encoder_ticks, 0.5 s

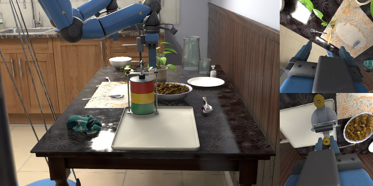R joints 2 17 93 0 -109 -159, 531 -229 226, 0 -1 -100, 39 92 0, 26. L joints 16 18 96 0 -115 -16, 515 343 261, 0 0 -100, 0 -100 0, 94. Torso joints 814. Base. Camera 45 -1526 525, 30 91 -29, 95 -32 -3
2066,2236,3101,2044,808,239,26,2234,2256,3144,2048,743,1862,94,814,0,0,2048

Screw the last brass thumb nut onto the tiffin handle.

2073,2249,3074,2050,821,231,0,2234,2256,3144,2048,743,1862,94,814,0,0,2048
